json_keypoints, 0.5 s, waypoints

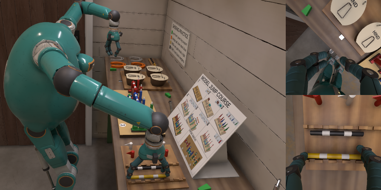R 395 -602 34, 0 16 -99, 100 9 1, 118, tips 0 -69 147, 12 62 150, -12 72 147. L 317 332 189, 1 0 -100, 70 -72 1, 28, tips 0 23 145, 12 -22 146, -12 -22 147. Base. Camera 203 -1318 685, 18 89 -42, 98 -16 9
{"right": {"points": [394.6, -621.4, 152.1, 325.8, -608.1, 32.7, 463.4, -595.9, 34.6], "thumb": [0.0, -68.5, 147.1], "index": [11.5, 61.8, 149.7], "middle": [-11.5, 71.7, 147.0]}, "left": {"points": [315.4, 332.1, 308.9, 333.3, 315.0, 189.1, 299.8, 349.3, 188.8], "thumb": [0.0, 23.3, 145.2], "index": [11.5, -21.8, 146.4], "middle": [-11.5, -21.6, 146.6]}, "base": [0.0, 0.0, 0.000]}

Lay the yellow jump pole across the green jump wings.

{"right": {"points": [364.6, -542.4, 198.9, 309.2, -552.2, 76.6, 420.5, -501.8, 83.3], "thumb": [0.0, -59.5, 148.9], "index": [11.5, 60.3, 149.6], "middle": [-11.5, 58.7, 150.0]}, "left": {"points": [315.3, 332.2, 308.8, 333.3, 315.0, 189.0, 299.6, 349.4, 188.7], "thumb": [0.0, 24.1, 145.2], "index": [11.5, -21.9, 146.4], "middle": [-11.5, -21.7, 146.5]}, "base": [0.1, -0.1, 0.000]}
